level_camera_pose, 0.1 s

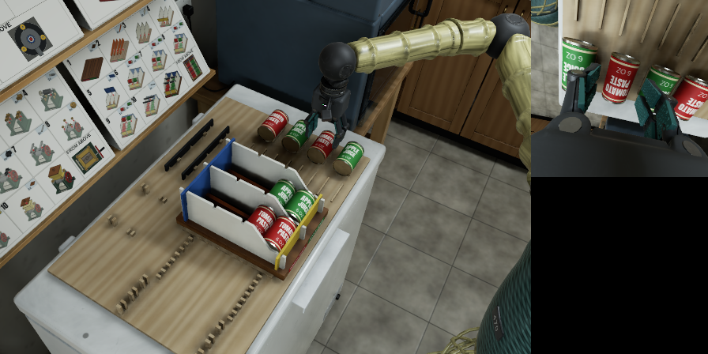R 194 940 985, 0 100 1, -86 0 51, 67. Camera 1884, 3 75 66, 100 -4 0
R548735496500600501414500551067

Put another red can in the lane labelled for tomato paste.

R548743497500600501414500551067
